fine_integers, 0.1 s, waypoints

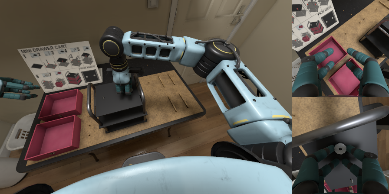R 434 24 229, 0 0 -100, -98 19 0, 22, tips 18 -19 131, 19 19 131, -19 11 129, -19 -10 128. L 469 409 278, 47 -33 -82, -58 -82 0, 30, tips 19 22 131, 19 -24 131, -19 -23 131, -19 22 131. Base. Camera 124 -12 592, 56 -11 -82, -19 -98 0
43407,2391,22851,19938,-24255,14,2206,1835,-1906,13094,1857,1920,13102,-1857,1103,12863,-1857,-1007,12846,46909,40921,27768,27026,-8557,8540,2978,1905,2240,13126,1857,-2358,13135,-1857,-2302,13115,-1857,2240,13056,0,0,0

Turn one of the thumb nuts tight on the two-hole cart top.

44035,2116,22825,14571,-27874,-67,640,1881,-1682,13026,1857,1582,13069,-1857,1550,13011,-1857,-1528,13026,46909,40911,27759,27024,-8559,8539,2967,1900,2261,13131,1857,-2308,13154,-1857,-2360,13128,-1857,2263,13057,4,-25,-1
